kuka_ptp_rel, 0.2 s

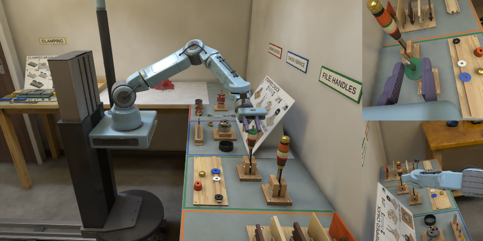R joints -18 61 -62 92 -27 28 -97, 607 -337 199, 6 -88 -46, -100 -6 0, 30. Torso joints 514. Base. Camera 419 -1148 592, -6 91 -41, 100 6 -2

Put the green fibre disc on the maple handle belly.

PTP_REL {A1 0.33, A2 -0.42, A3 0.55, A4 -0.15, A5 -0.02, A6 0.36, A7 -0.53}
GRIP(42.5)
